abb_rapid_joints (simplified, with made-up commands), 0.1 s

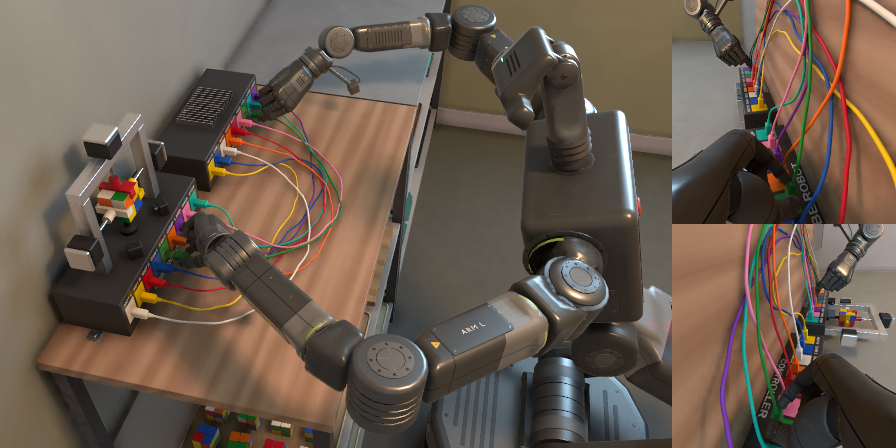R joints 118 54 -97 81 123 -36 -95, 728 -252 47, 77 1 -64, 0 100 2, 5, tips 15 33 124, 15 61 125, 7 45 66, -10 42 58, -21 41 53. L joints 121 48 -102 85 114 -29 -80, 728 187 47, 77 -1 -64, -1 100 -2, 4, tips 15 -33 125, 16 -61 126, 7 -44 65, -10 -42 58, -21 -41 53. Torso joints 93. Base. Camera 285 922 930, 16 -69 -70, -97 -23 0
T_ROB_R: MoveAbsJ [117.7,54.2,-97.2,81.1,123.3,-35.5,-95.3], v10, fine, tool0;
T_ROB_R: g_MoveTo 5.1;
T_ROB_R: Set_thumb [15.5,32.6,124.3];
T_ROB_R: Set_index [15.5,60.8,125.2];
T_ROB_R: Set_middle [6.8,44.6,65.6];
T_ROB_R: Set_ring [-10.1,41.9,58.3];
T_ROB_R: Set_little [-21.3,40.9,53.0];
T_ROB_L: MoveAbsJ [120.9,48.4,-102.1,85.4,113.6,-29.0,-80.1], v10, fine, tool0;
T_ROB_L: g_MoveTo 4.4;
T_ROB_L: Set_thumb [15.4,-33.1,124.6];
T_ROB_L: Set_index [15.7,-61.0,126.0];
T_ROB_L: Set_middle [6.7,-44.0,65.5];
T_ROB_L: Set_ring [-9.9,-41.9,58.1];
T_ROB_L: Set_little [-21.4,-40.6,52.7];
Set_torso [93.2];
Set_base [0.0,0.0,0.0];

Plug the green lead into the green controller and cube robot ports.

T_ROB_R: MoveAbsJ [117.8,54.2,-97.3,81.2,123.2,-35.5,-95.2], v10, fine, tool0;
T_ROB_R: g_MoveTo 0.0;
T_ROB_R: Set_thumb [15.6,37.3,123.1];
T_ROB_R: Set_index [15.9,55.4,123.6];
T_ROB_R: Set_middle [6.8,44.7,65.9];
T_ROB_R: Set_ring [-10.1,42.0,59.1];
T_ROB_R: Set_little [-20.8,40.8,53.1];
T_ROB_L: MoveAbsJ [121.0,48.4,-102.1,85.5,113.6,-28.9,-80.1], v10, fine, tool0;
T_ROB_L: g_MoveTo 0.0;
T_ROB_L: Set_thumb [16.1,-39.1,123.1];
T_ROB_L: Set_index [16.6,-55.0,124.7];
T_ROB_L: Set_middle [6.7,-44.1,66.0];
T_ROB_L: Set_ring [-10.0,-41.6,58.9];
T_ROB_L: Set_little [-20.9,-40.6,52.7];
Set_base [-0.1,0.0,0.0];
